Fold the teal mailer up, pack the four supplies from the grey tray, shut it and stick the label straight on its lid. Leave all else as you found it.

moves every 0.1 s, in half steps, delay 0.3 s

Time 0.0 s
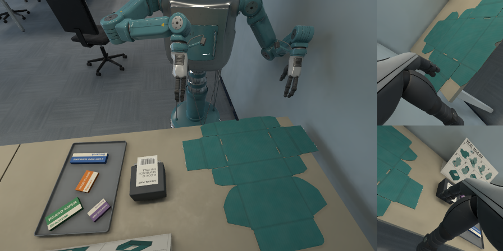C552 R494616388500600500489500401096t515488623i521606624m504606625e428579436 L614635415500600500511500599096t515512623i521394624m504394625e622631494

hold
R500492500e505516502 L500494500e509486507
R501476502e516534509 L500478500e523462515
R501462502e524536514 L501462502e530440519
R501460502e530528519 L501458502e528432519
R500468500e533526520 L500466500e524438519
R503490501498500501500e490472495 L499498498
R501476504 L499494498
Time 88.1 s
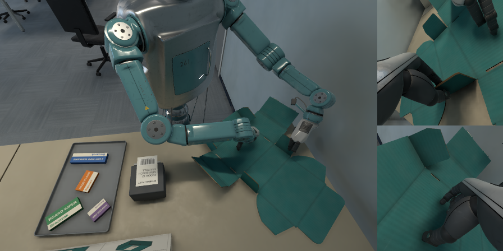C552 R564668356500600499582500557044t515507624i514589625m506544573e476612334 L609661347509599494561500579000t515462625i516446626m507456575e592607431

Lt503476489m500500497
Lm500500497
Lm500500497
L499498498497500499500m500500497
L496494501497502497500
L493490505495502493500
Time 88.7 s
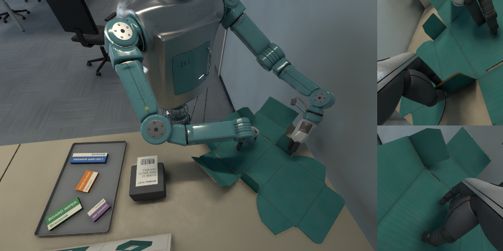C552 R564668356500600499582500557044t515507624i514589625m506544573e476612334 L609661347509599494561500579000t515461624i517449625m506456570e592607430

L492486507492502490500i504521489m500500497
L488482513489504487500
L483480517488506485500
L480480522486506484500t504476489m500500497
L476482528483508483500
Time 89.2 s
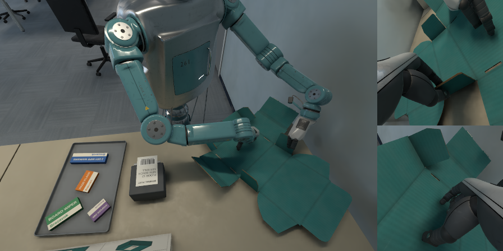C552 R564668356500600499582500557044t515507624i514589625m506544573e476612334 L608659349515598488562500578000t515461624i517449624m506455567e593610436

L474484533482508479500
L471490536482508479500
L471496536482508481500
L473502536483506483500
L472508534483506483500
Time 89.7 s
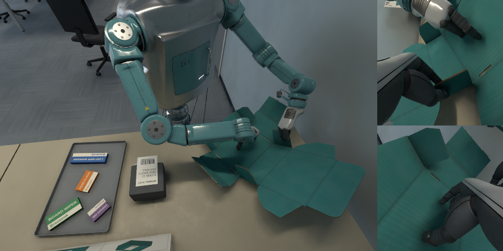C552 R564668356500600499582500557044t515507624i515589625m506544573e476612334 L602654355531591471567500574000t515460623i517448625m507455564e595616452

L473514531485506482500
L477516530486506484500
L482518526489506487500
L486518520491506488500
L488518515493504492500
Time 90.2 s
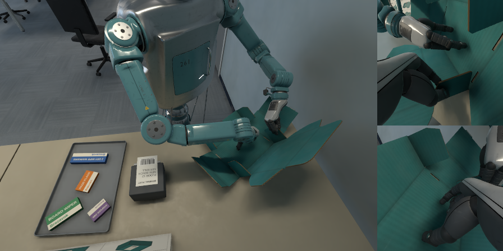C552 R564668356500600499582500557044t515507624i515589625m506544573e476612334 L595654362544578454572501570000t515460623i517448625m507455564e592621469

hold
hold
L501508502
hold
R490528495
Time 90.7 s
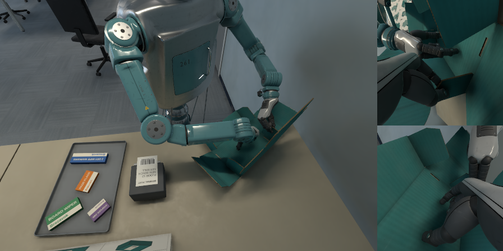C552 R564668356500600499582500557044t515507624i515589625m506544573e476612334 L593655366548570447574501567000t515460623i517448625m507455564e590622477

R490508497
R489484498498498505500t500501500i500494500
R488446502500496500500t501511500i502483500m500500499
R482414504503494497500t501521499i502477499m500500497
R459414498502494499500t502528496i503473496
R437424491500494500500t499498500i499501500m500500502
R425434487t499495501i498504501e434470460
